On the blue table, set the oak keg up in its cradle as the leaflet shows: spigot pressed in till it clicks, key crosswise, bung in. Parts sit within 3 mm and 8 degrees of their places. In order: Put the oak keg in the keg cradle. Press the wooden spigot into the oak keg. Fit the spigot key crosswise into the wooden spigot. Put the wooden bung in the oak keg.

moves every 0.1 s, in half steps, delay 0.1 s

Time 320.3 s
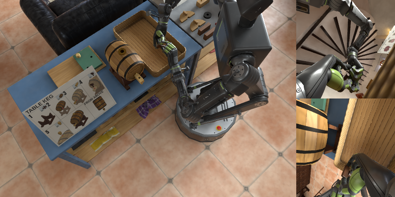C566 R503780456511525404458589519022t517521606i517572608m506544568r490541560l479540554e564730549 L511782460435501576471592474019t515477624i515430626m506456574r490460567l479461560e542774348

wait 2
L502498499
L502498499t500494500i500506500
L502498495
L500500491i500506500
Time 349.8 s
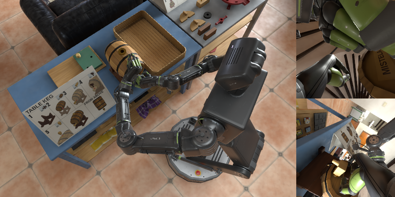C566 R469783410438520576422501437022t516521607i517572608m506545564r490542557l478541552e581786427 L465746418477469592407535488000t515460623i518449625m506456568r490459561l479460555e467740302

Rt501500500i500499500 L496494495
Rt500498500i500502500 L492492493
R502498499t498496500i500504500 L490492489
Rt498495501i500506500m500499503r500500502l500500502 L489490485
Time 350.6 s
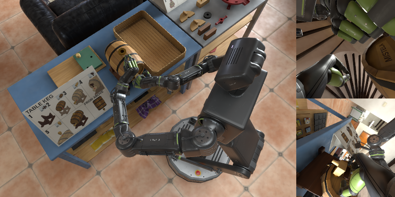C566 R471783408438520576422502437030t515515607i516578608m506543570r490542561l479539555e582787426 L460743414477470592407535488000t515460623i518449625m506456568r490459561l479460555e466738298

R544486453r500499503l500500502 L481464482499498498500
R556494454m500500502r500500502l500500502 L483468482493494490500
R565504465l500500502 L487474482487488482500
R573514477 L492482484482482471500e500488453
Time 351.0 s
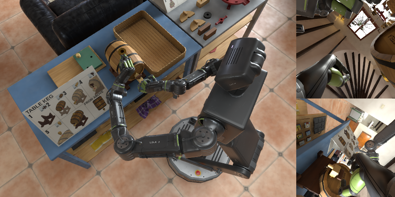C566 R481782399438520576423502437030t516516607i516578608m506543574r490540565l479539558e589790421 L456737410472474593409539484000t515460623i518449625m506456568r490459561l479460555e465734291

R578524483 L495488485478478462500e504492447
R569524488 L491492476477476460500e509502443
R555518490 L480494461475476461500e513504434
R535510495 L460498437475476461500e517494424
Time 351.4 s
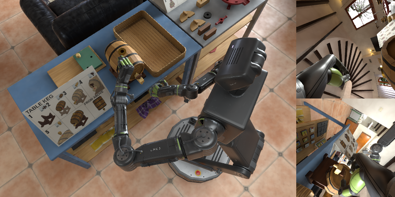C566 R497787395438520576423502437030t516516607i516578608m506543574r490540566l479539559e603790421 L452736405453500588428558461000t515460623i518449625m506456568r490459561l479460555e467733278

R514504498 L443502416477476460500e523484417
R504500498 L435504407477476460500
L434504405475476461500
L436504411476478463500
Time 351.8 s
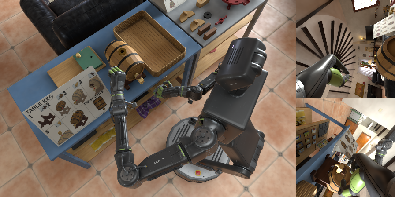C566 R499788394438520576423502437030t516516607i516578608m506543574r490540566l479539559e605790421 L439738386443532575457566439000t515460623i518449625m506456568r490459561l479460555e473729260

Re500502500 L440502418478480466500e523452450
L449500433482482471500e514440463
Re495500504 L464500451488486479500
L478500473492492488500
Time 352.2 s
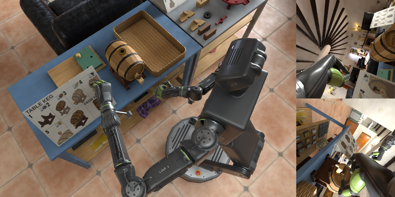C566 R500788394438520576422502437030t516516607i516578608m506543574r490540566l479539559e605791421 L427740369444556561483564425000t515460623i518449625m506456568r490459561l479460555e477719252

L493498490
hold
hold
hold
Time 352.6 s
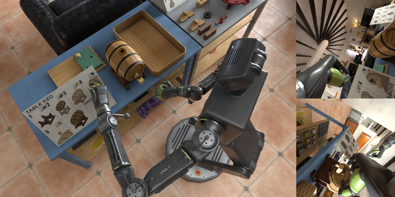C566 R499788394438520576422502437030t516516607i516578608m506543574r490540566l479539559e605790421 L425740366444559558487562423000t515460623i518449625m506456568r490459561l479460555e477718251

L503496501
B500501499
B500505495
B501511488
B502517480
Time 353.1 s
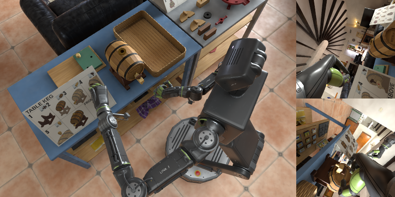C566 R500788394440520577421502438030t516516607i516578608m506543574r490540566l479539559e605790419 L425740367445559559485562423000t515460623i518449625m506456568r490459561l479460555e474718251

B503524473
B504530466
B505536459
B506541454
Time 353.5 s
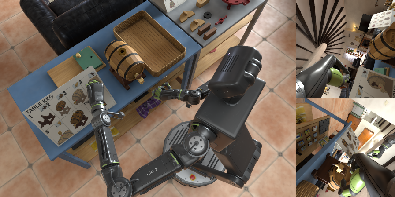C566 R498788392448520583415502447030t516516607i516578608m506543574r490540566l479539559e605790406 L420740373451559564477562425000t515460623i518449625m506456568r490459561l479460555e458718252

B506545449
B507550443
B508553439
R500500500 B509556436
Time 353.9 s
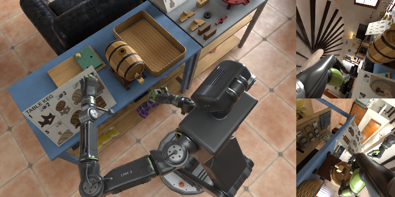C566 R494788388463520591408502462030t516516607i516578608m506543574r490540566l479539559e602790383 L414740382463559572465562430000t515460623i518449625m506456568r490459561l479460555e430718257

B509558434
B509560431
B510562429
B510562429
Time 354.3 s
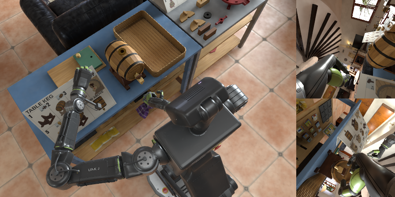C566 R488788384483520597402502482030t516516607i516578608m506543574r490540566l479539559e593790357 L409740396479559578451562439000t515460623i518449625m506456568r490459561l479460555e399718270

B510561430
B510560431
B510559433
B509557435
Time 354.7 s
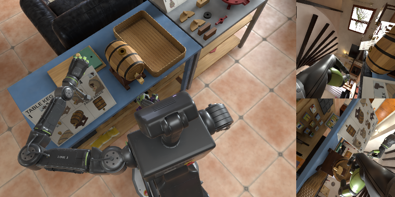C566 R482788382504520598400502504030t516516607i516578608m506543574r490540566l479539559e579790334 L407740410496559580439563451000t515460623i518449625m506456568r490459561l479460555e370718290

B508554438
B507550443
B507547447
B506542453
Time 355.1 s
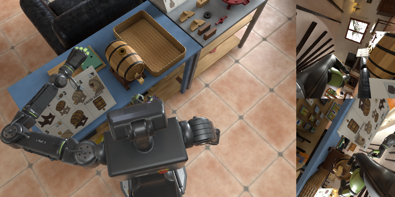C566 R476788382522520596402502522030t516516607i516578608m506543574r490540566l479539559e563790316 L407740422511559580431563463000t515460623i518449625m506456568r490459561l479460555e350718311

B505536458
B504531465
L508496498 B503525471
B502519478
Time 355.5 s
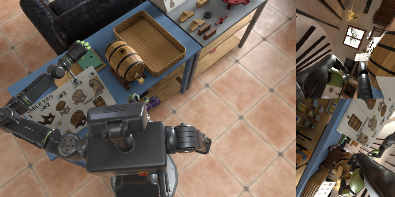C566 R473788382532520593405502533030t516516607i516578608m506543574r490540566l479539559e552790307 L409740431520559578428563471000t515460623i518449625m506456568r490459561l479460555e339717326

B501513485
B500507493
hold
B500500499
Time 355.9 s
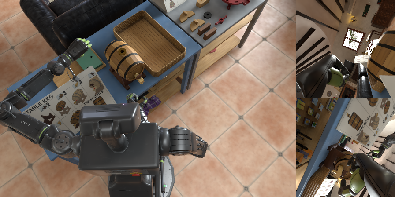C566 R472788382535520592406502535030t516516607i516578608m506543574r490540566l479539559e548790304 L409740432522559577427562473000t515460623i518449625m506456568r490459561l479460555e337718329

B500501498
B501503497
B501505495
B500505494
